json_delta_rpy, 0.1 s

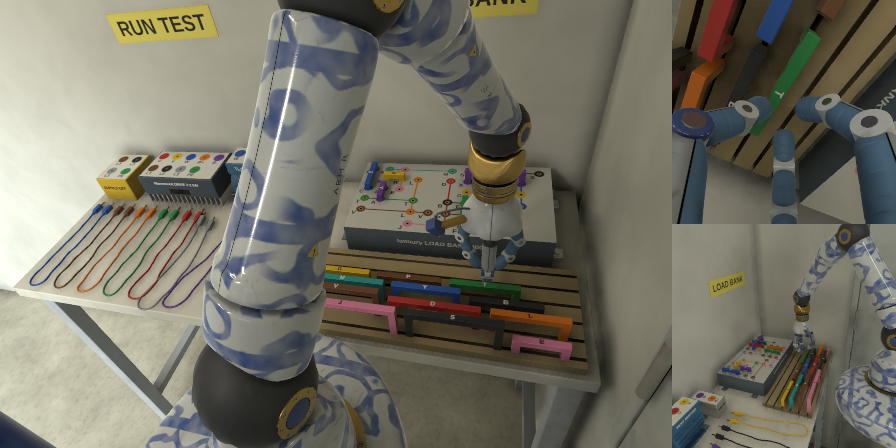R 412 -200 71, -5 0 -100, 100 -1 -5, 22, tips 0 -19 147, 16 9 146, -16 10 146. Base. Camera -96 -185 645, 68 31 -67, 27 -95 -17

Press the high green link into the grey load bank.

{"arm": {"position": {"x": 0.3, "y": 0.3, "z": -0.4}, "rotation": {"roll": -0.1, "pitch": -0.3, "yaw": 0.0}, "grip": 0.16}}
